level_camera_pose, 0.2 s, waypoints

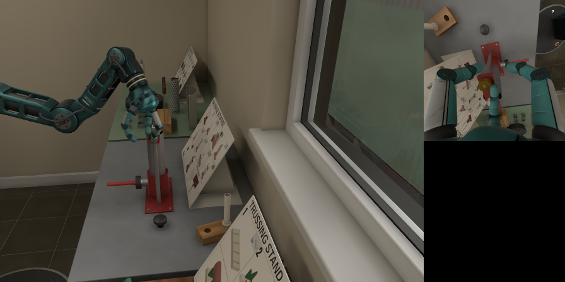R -203 473 973, 1 100 0, -83 1 56, 51, tips 0 -34 152, 30 17 152, -28 16 152. Base. Camera 766, 0 45 89, 100 -1 0
R449618493501600500417501556051t500500500i500500500m500500500 B500500500

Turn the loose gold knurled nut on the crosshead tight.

R454618495500600500417500556052m498501501
